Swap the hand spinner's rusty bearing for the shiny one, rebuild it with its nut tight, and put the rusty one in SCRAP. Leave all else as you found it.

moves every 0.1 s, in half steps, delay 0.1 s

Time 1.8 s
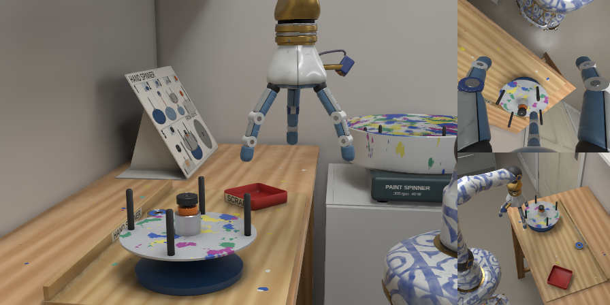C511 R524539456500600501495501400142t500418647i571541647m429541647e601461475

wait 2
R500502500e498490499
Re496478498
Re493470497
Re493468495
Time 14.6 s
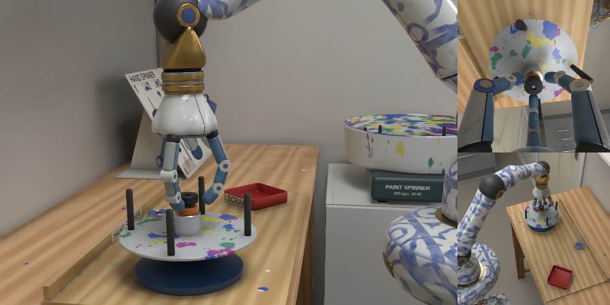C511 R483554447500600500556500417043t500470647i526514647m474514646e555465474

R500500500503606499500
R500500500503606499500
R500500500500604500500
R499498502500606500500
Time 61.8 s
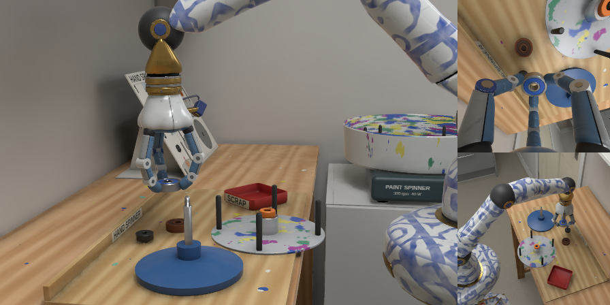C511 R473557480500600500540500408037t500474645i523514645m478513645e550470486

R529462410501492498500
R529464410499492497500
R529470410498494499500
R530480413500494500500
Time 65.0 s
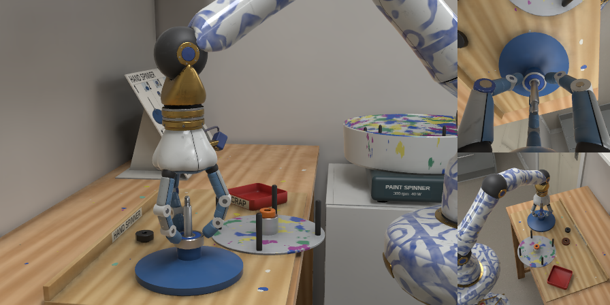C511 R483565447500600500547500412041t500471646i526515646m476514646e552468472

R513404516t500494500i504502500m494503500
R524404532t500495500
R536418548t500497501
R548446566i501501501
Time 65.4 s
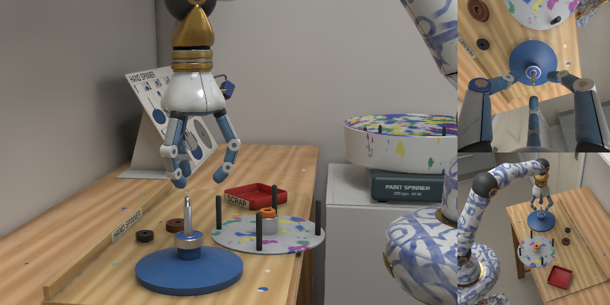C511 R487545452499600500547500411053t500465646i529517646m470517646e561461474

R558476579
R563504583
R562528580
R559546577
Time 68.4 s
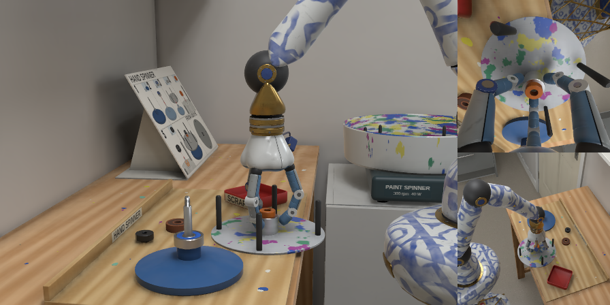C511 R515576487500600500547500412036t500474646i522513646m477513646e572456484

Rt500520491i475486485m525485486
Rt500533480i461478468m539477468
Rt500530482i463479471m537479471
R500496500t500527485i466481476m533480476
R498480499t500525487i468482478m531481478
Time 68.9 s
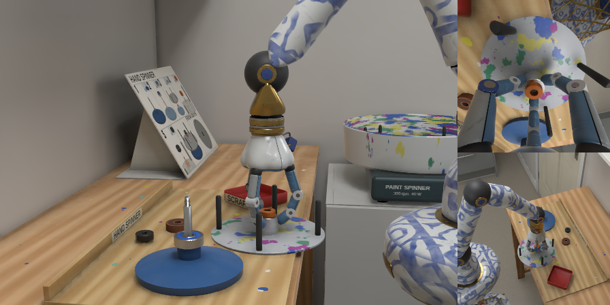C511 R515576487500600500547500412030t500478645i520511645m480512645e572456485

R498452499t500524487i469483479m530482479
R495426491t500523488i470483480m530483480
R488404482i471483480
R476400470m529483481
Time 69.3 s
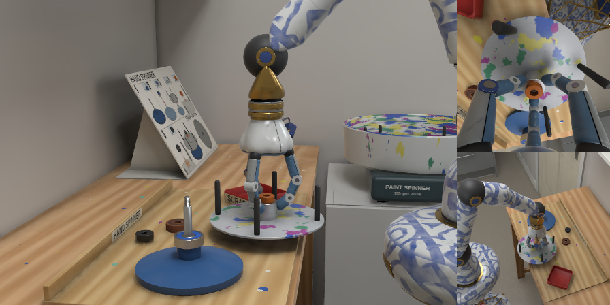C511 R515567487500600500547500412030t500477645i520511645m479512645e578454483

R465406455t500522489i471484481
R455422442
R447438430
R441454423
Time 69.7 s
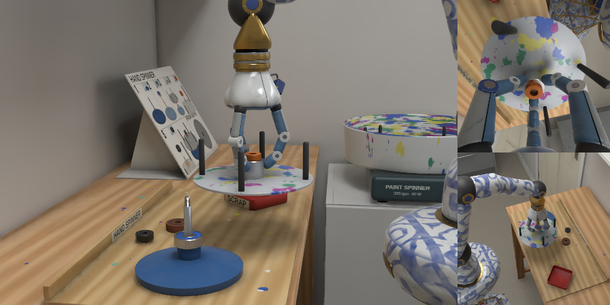C511 R507547477500600500547500412030t500477645i520511645m479512645e582452479

R437470417
R436486415
R436500415
R444514427
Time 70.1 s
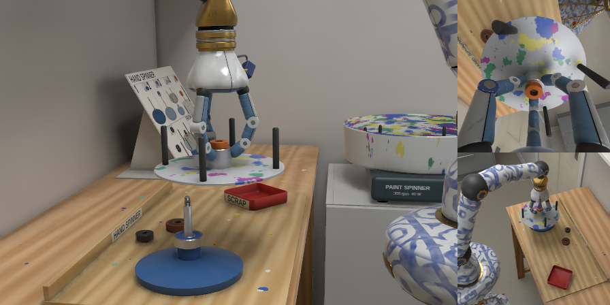C511 R493540460501600500547500411030t500477645i520511645m479512645e569457477

R459526444i472484482m529484482
R475524466
R490512487
hold
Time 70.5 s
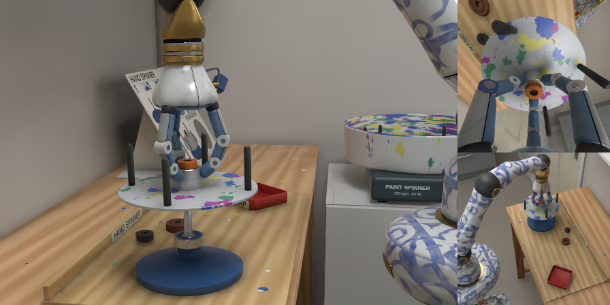C511 R483545447501600500547500412030t500477645i520511645m479512645e558463473

hold
hold
Rt500521490
R500498500
R500510500
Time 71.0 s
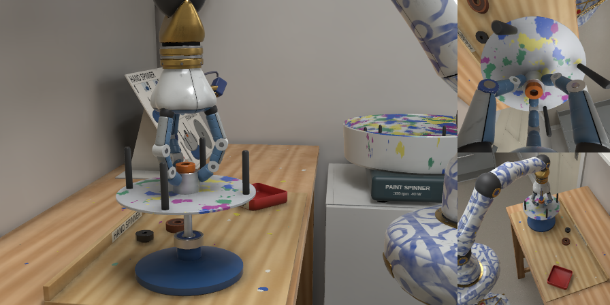C511 R483546447500600500547500411030t500477645i520511645m479512645e558463473

R502524501
R502528501i473485483m528485483
R502530501
R500538500t500520490i473486483m527485483
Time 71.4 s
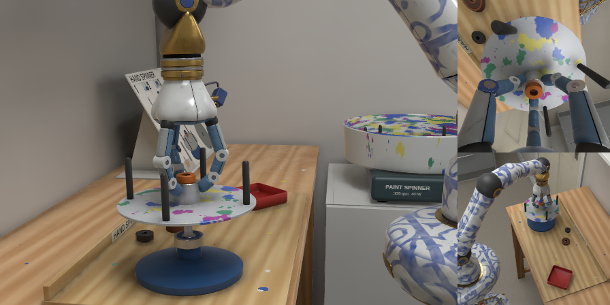C511 R483550447500600500547500411030t500477645i520511645m479512645e557464473

R500546500
R502540501
R502530501
R500514500
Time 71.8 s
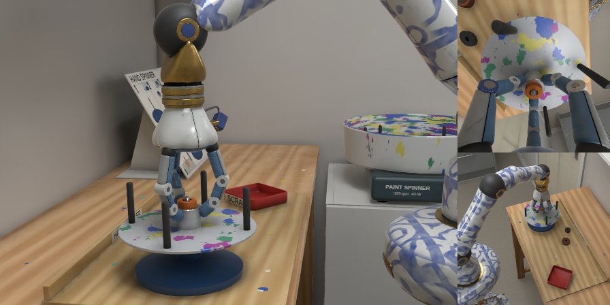C511 R483560447500600500547500412030t500477645i520511645m479512645e554466473

R500502500
Rt500521490i472484482m529485482
hold
R500504500t500517492i478488487m523488487
R500500500t500506498i492496497m508495497
R500498500t500499500i500500501m499500500
R500498500t500499500i501500500m499500500
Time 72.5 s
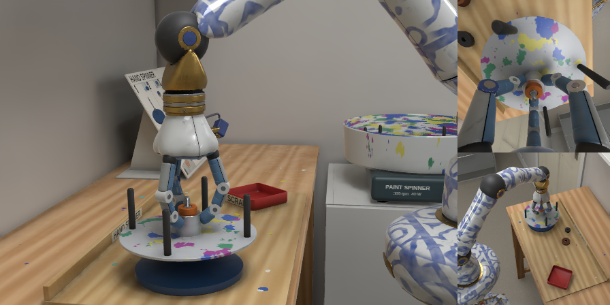C511 R483561447500600500547500412031t500477645i520512645m479512645e553467473

R500494500t500498500i501501500m499501500
R497474501t500498500i502501500m499501500
R495450507t500494500i505503500m496503500
R484434528500498500500t500494500i507504500m495503500
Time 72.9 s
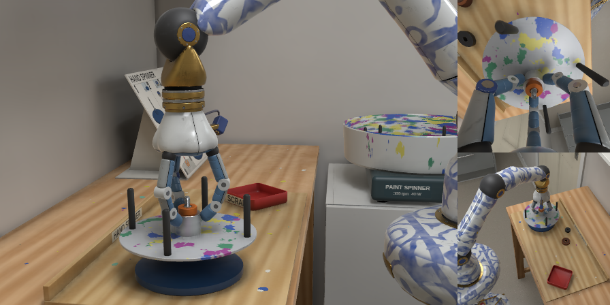C511 R483559447500600500547500412036t500474646i523513646m477513646e554466473

R468430550500496500500t500494500i506503500
R454444568500494500500t500497501m497502501
R447466580500492500500t500498501
R445494585500492500500
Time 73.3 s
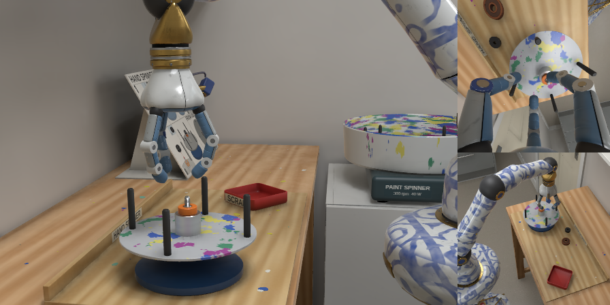C511 R477545457499600500549500413049t500468646i529516646m472516646e554466476

R445518585500494500500
R452548573502494501500
R463572558502494501500
R474588541500494500500
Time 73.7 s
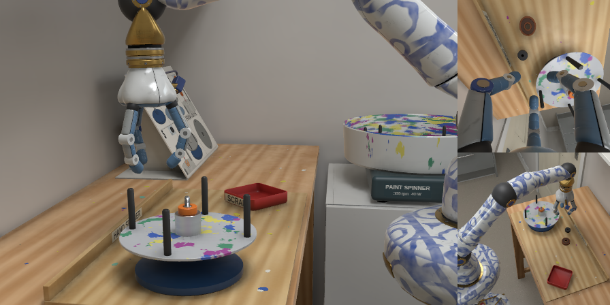C511 R466548475500600500554500416051t500467647i529517646m471517647e546474483

R482594527499494502500
R490582513501496503500
R498560504
R502534501
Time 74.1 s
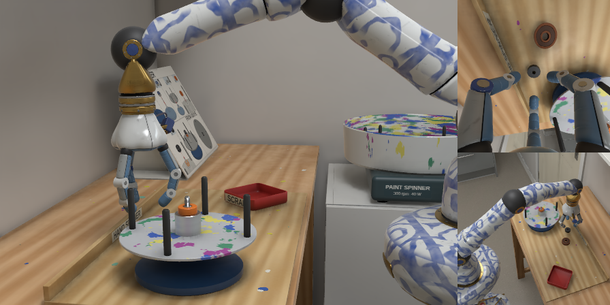C511 R461567481501600500557499418051t500467647i529517646m471517647e539482487

R500514500
hold
hold
R502500501
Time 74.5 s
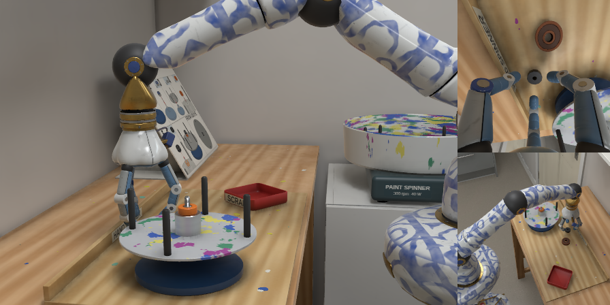C511 R461572481500600500557500418051t500467647i529517646m471517647e538483487

hold
R500500500
hold
R501502498t500502500i498499501m502499500
R501518498t500504499i496498499m505497498
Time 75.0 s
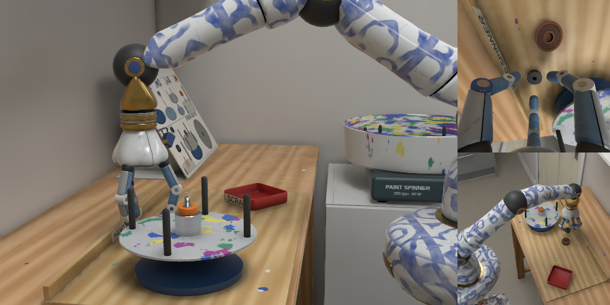C511 R462572481500600500557500418051t500467647i529517646m471517647e538483487

R502536496t500512496i485492495m515491494
R501536498t500503499i497498499m503498499
R503526499t500498501i502501501m497502501
R502514501i507504503m492504503
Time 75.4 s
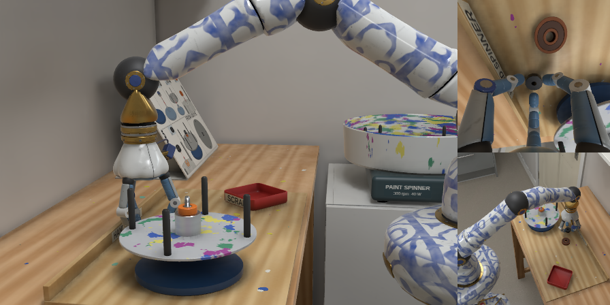C511 R462578481500600500557500418031t500475644i520512644m481511643e537485487

R500504500
Rm498501501
hold
Rt500502500i498499500m502499500
Rt500505500i496498500m507496500
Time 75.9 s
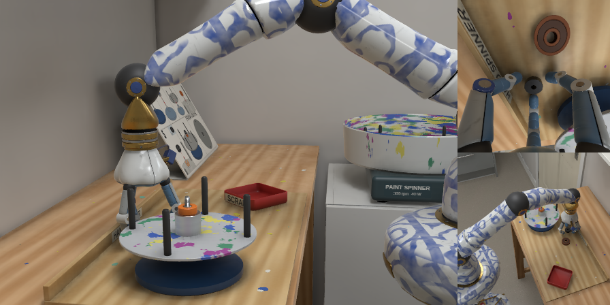C511 R462580481500600500557500418045t500469646i527515647m473515646e537486487

Rm504498500
Rt500505500i496498500m504498500
Rt500505500i496498500m504498500
Ri496497500
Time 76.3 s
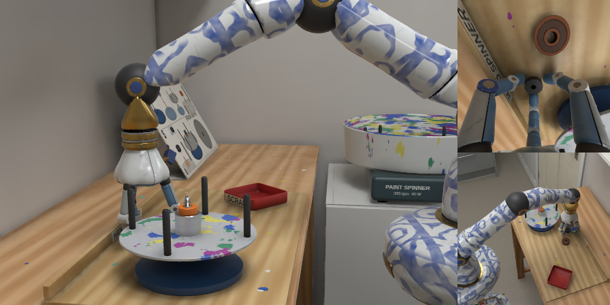C511 R462580481500600500557500418035t500475646i522513647m478513646e537486487

Rt500504499i495497498m505497498
R500500500t500514494i482489491m518489491
Rt500523488i472484482m528484482
R500498500
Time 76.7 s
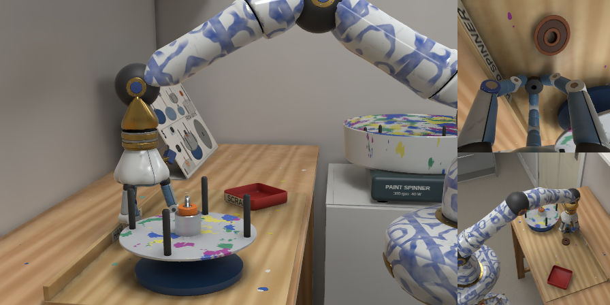C511 R462580481500600500557500418026t500479646i519510646m482510646e537486487

R500494500t500520490i475486485m524486485
R500474500t500518491i476487486m522486486
R501452498500498500500i477488487m521487487
R503442497500488500500t500517491i478488487
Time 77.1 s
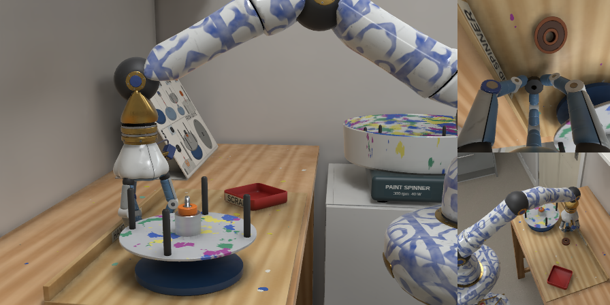C511 R462576481500600500557500418025t500480645i518510645m483510645e537485487

R503440497500476500500t500517492i478488488m520488488
R502442494500468500500
R504442491500466500500
R508446490501466498500
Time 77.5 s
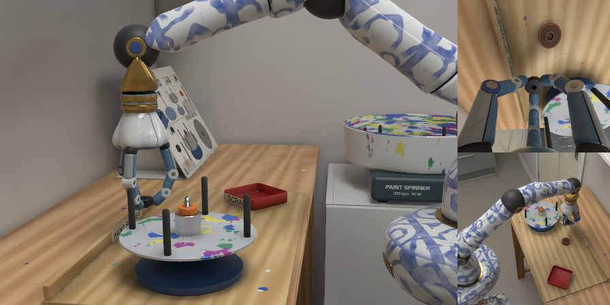C511 R462563480499600500572501430025t500480645i518510646m483510645e541480487

R509446489501466498500
R510448482498466499500t500516492i479489488
R513448479498466499500
R517450475500466500500m519488489
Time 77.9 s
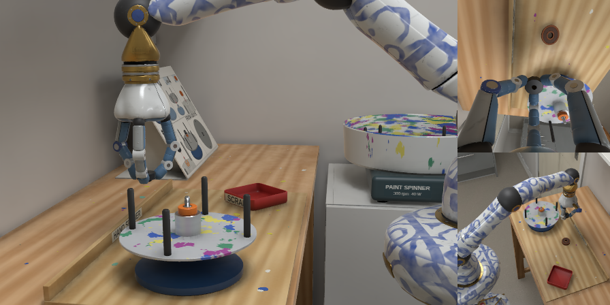C511 R465551476500600500587500451025t500480645i518510646m483510645e544477487

R519454471500466500500
R520460467500464500500
R524466464500466500500
R528472460500466500500
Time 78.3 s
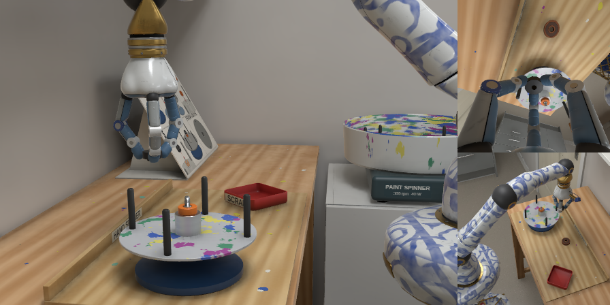C511 R469542470500600500597501476025t500480645i518510646m483510645e548472485

R529476456498466499500
R529486456499466497500
R530496454501466498500e518484484
R531506452500466500500
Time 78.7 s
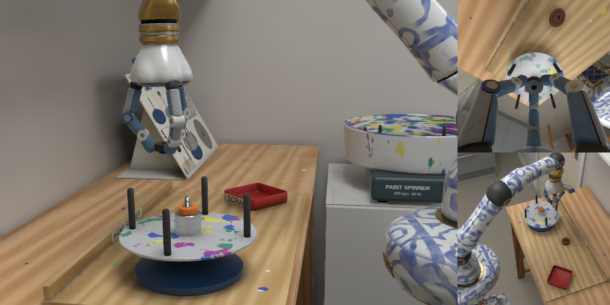C511 R475538460500600500600500503025t500480645i518510646m483510645e552468483

R530512454498466499500
R528522460498466499500
R524532464500468500500e501500507
R519542471500480500500e494506510
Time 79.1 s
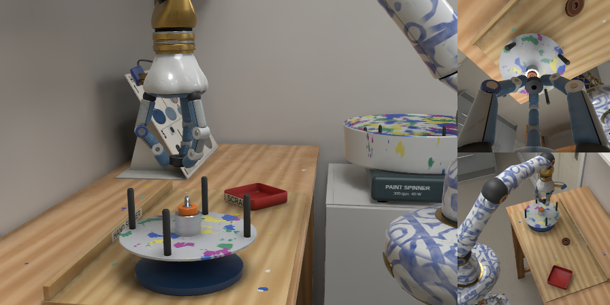C511 R481542450500600500596500529025t500480645i518510646m483510645e555466481

R511546483
R505530493
hold
R502500501
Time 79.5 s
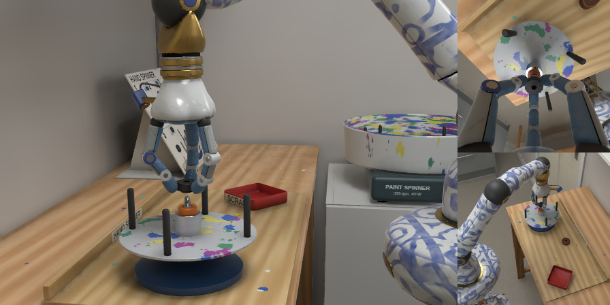C511 R483549447500600500594500534025t500480645i518510646m483510645e554467482

hold
R500500500
R500508500
R500516500
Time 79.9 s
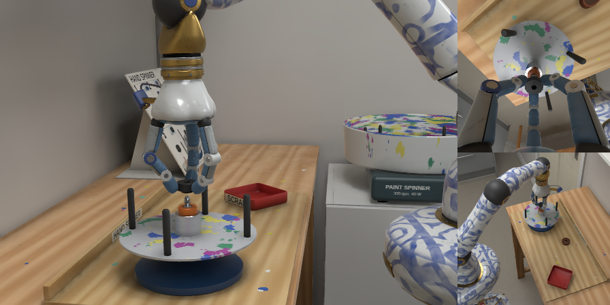C511 R483549447500600500594500534025t500480645i518510646m483510645e554467482

R498518499
R497516501
hold
R502502501
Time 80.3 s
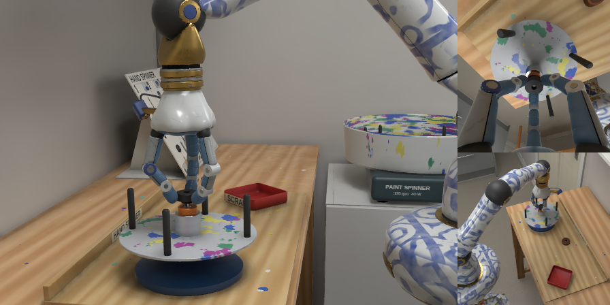C511 R483553447500600500594500534025t500480645i518511646m482510646e552468482

hold
R500500500500498500500
hold
Ri479488488m520487488
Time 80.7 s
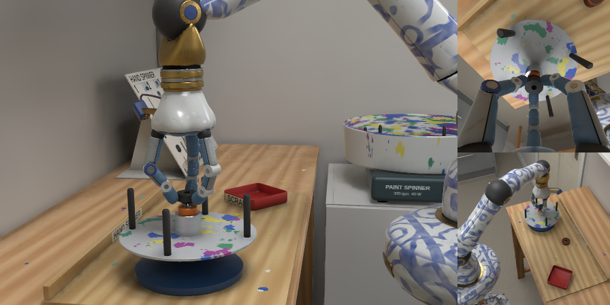C511 R483553447500600500594500535025t500480645i518511646m482510646e552468482

R500500500500508500500
R500500500500546500500
R500502500500586500500
R500502500500602500500
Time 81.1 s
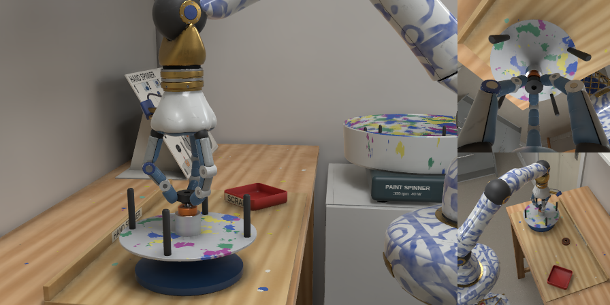C511 R483553447500600500599500511025t500480645i518510646m483510646e553467481

R500502500501606498500
R500502500501608498500
R500502500501608498500
R500502500501606498500
